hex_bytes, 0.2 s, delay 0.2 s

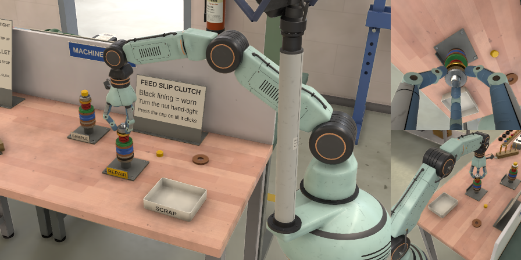R -230 833 1448, -1 100 -1, 99 1 14, 35, tips 0 -25 148, 22 13 148, -22 13 149. Base. Camera 1000, 0 50 86, 100 -1 0

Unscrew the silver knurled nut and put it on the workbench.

7FC7FF8047FB7F8571DE58008067FD8007FE8077FF800800800800800
